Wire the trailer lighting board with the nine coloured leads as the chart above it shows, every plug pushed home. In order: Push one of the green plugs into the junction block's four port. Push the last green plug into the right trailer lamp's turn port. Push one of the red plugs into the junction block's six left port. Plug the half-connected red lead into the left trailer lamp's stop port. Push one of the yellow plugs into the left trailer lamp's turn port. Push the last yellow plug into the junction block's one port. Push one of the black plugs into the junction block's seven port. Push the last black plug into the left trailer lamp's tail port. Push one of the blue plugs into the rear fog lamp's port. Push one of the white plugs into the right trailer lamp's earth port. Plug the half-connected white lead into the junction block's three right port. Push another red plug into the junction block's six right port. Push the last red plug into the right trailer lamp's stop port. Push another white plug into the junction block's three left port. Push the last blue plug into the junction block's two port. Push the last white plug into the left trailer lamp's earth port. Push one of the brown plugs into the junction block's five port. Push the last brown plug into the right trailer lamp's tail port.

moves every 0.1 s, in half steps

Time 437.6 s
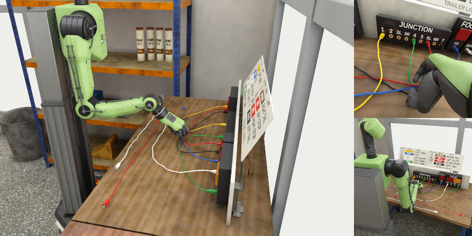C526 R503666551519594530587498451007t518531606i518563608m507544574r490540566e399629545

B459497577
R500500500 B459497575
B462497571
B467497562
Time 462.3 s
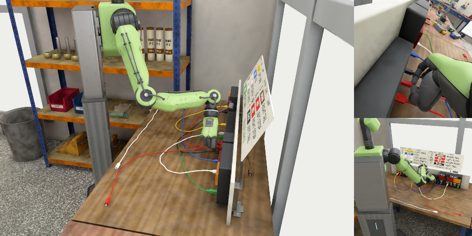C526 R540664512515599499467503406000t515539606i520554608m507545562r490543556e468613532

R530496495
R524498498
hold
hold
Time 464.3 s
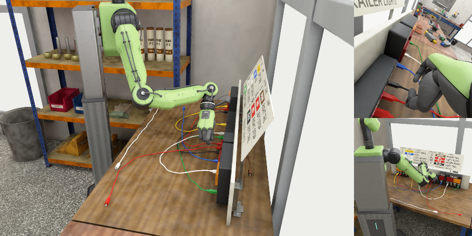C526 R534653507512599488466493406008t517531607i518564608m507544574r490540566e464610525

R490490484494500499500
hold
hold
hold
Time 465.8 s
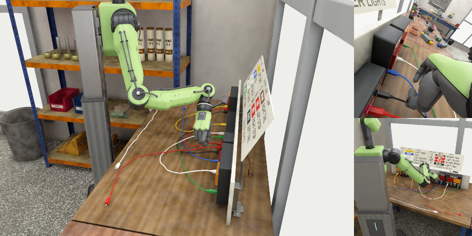C526 R528653500511598486461492408008t517531607i518563608m507544574r490540566e460608522

B500500446
R497500499 B500500437
B500500429
B500500425
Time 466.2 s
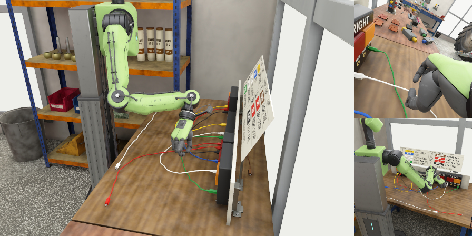C526 R504653481508598484444492417008t517531607i518563608m507544574r490540566e443608516

B500500424
R498500501500502500500 B500500425
B500500429
B500500436
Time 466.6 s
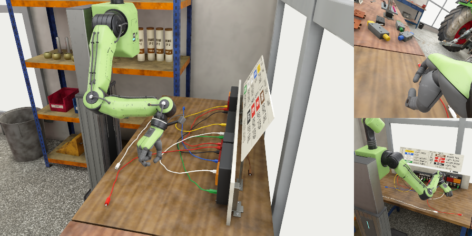C526 R473653465505598483427492432008t517531607i518563608m507544574r490540566e421608513

B500500446
B501500457
R503498500 B501500470
B500500485
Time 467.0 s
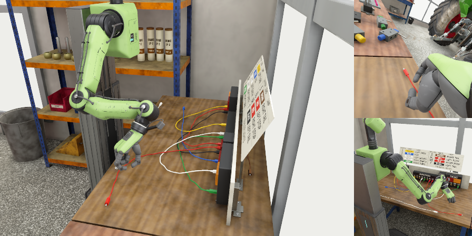C526 R456653460503598482420492441008t517531607i518563608m507544574r490540566e407609513

R503500500500498500500
hold
hold
R500498500
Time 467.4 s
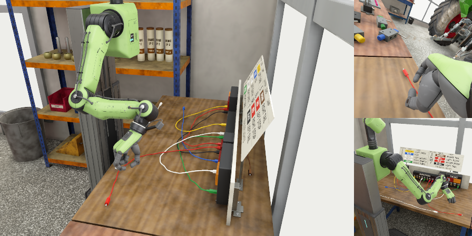C526 R456653460503598482420492440008t517531607i518563608m507544574r490540566e407609514

hold
hold
R500500500500502500500
R499502499497510497500
R496506496494520494500
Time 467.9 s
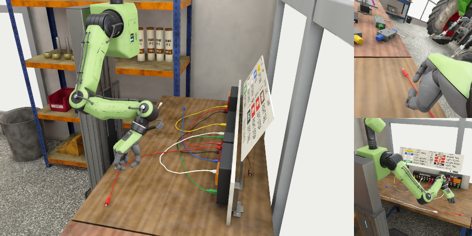C526 R456653460504598481417492444008t517531607i518563608m507544574r490540566e407609514

R487512488491534492500
R480520481488546492500
R471526475489554495500
R467532474489556497500
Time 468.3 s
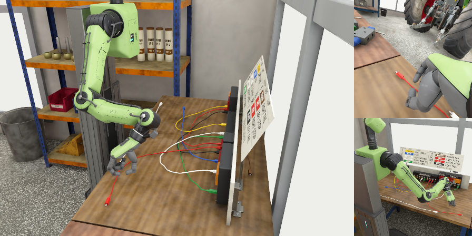C526 R451658455500596473403493476008t517531607i518563608m507544574r490540566e412609513

R465532475489556500500
R467532480490556502500
R471530487492556503500
R479526493492552503500
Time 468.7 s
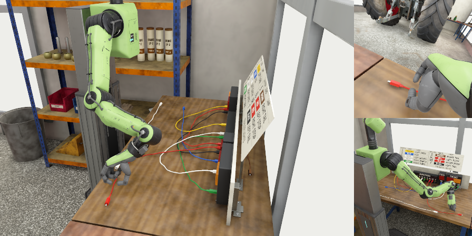C526 R444664451487594469402492517008t517531607i518563608m507544574r490540566e422608512

R487518499494540503500
R493510502497528503500
R497504503499514501500
hold
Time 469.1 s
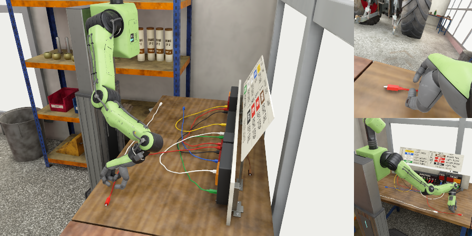C526 R442666451480593469407492535008t517531607i518563608m507544574r490540566e430606510

R500500500
R500500500500500500500
hold
R500500497
R494506483497500497500
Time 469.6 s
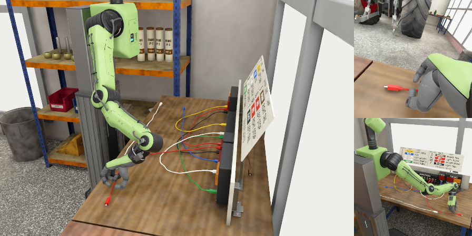C526 R442667450481593469406492535008t517531607i518563608m507544574r490540566e430605510

R489514471494500494500
R491524469496500493500
R492532476497498492500
R495532487497498494500
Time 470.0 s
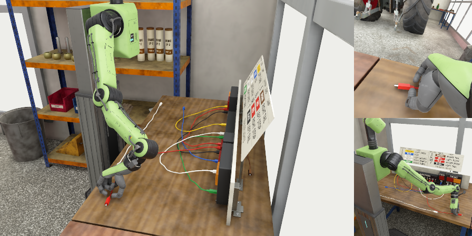C526 R440672445486593467406498534008t517531607i518563608m507544574r490540566e432603508

R498526496497498494500
R501514499
R501506501
Rt500500499i500497499
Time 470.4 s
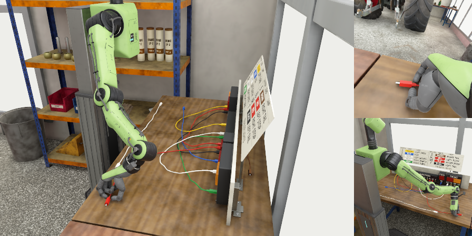C526 R440674444488593465406500534007t517532606i518563608m507544574r490540566e433603509

Rt501503498i501494497m500500497r500500498
Rt501507496i502490495r500500497
Rt501511496i502489495m500500497
Rm500500497r500500497
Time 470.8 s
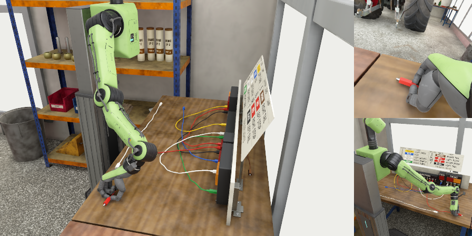C526 R440675444488593465406500534000t518537603i519555604m507544571r490540563e433603509

Rt500504499i500497500m500500497r500500497
Rt500501500i500499501m500500497
Rt500501500i500498501m500500497r500500497
Rt500502500i500497500m500500497
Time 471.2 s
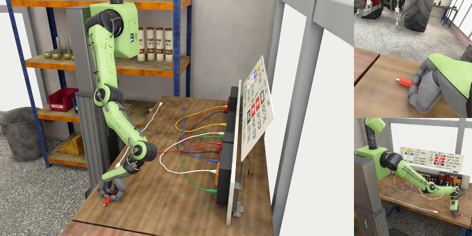C526 R440675444488593465406500534000t518537604i519555606m507544567r490540560e433603509

Rt500504499i501496499m500500497r500501497
Rt500506498i501494498m500500497
Rt500508497i501493497
Rt500509496i501492496m500501498r500501499
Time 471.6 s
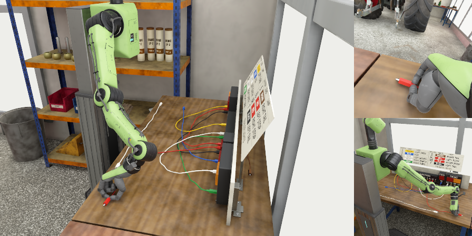C526 R440675444488593465406500534000t518538605i519554606m507544564r490541557e433603509

Rt501510495i502491495
R500498500501500501500t501511495i502490495r500501499
R501482499506498503500r499501499
R506458494511496505500t501509496i501492496
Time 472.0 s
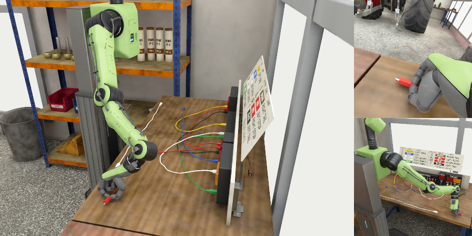C526 R441672444487594468406498533000t518538605i519554607m507545563r490543556e433603508

R518432490520488505500t501506498i501494498r500501499
R535418486526480502500t501505498i501495498
R553422485527468495500
R566434483524456490500
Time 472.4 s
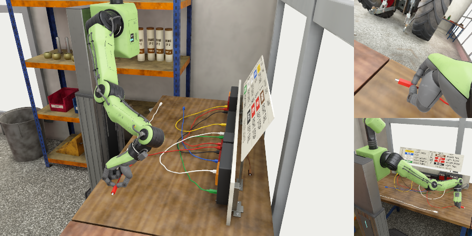C526 R449657442492598483401494514000t518538606i519554608m507545563r490543555e435598505

R570452484518448487500
R572468486514446486500
R566482486511444488500
R559490487508444491500
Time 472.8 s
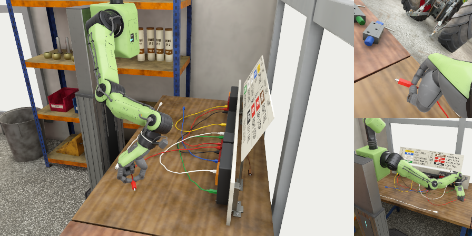C526 R464650439506600493404504474000t518538606i519554608m507545563r490543555e436597504

R546496489506444494500
R537500491504448498500
R521502492504460501500
R511502494503472503500
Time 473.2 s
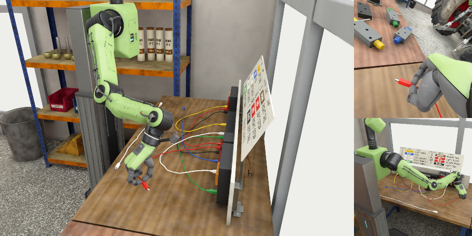C526 R471650437508600499418506444000t518538606i519554608m507545563r490543555e435599505

R504502498501486501500
R501500499
hold
hold
B500500501
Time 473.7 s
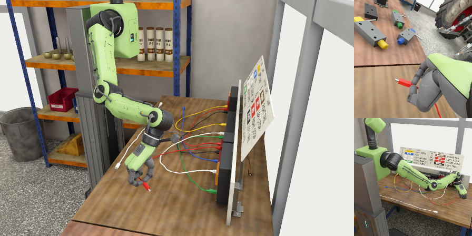C526 R471651437507600500420506441000t518538606i519554608m507545563r490543555e434599505

B500500511
B500500528
R503500503 B500500546
R504500504 B500500556
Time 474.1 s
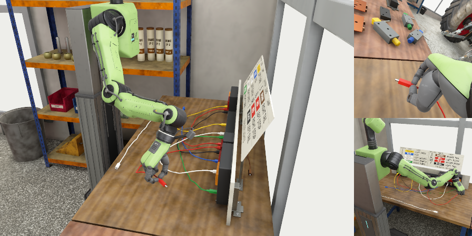C526 R487651443508600500426506433000t518538606i519554608m507545563r490543555e442599506

R504498504 B500500556
B500500546
B500500529
R496500498
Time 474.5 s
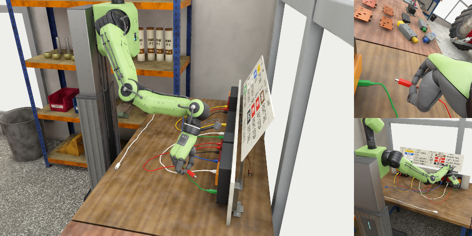C526 R507650453507600501434506425000t518538606i519554608m507545563r490543555e457599511

R495500496
hold
hold
hold
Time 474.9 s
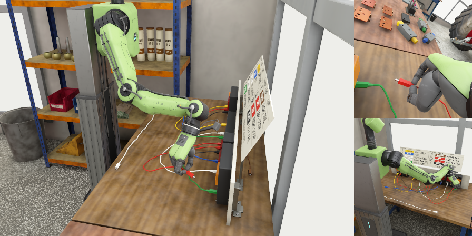C526 R506651452507600501434506425000t518538606i519554608m507545563r490543555e456599511

hold
R504504502496492498500
R509512503494482495500
R522528507490474490500
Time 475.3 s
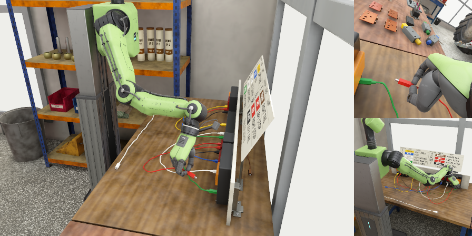C526 R508652452510600499440505420000t518538606i519554608m507545563r490543555e454601511

R534540508489468483500
R540548509489466481500t501507497i501494497
R538548506491468480500
R529540504493476483500t501508496i501493496
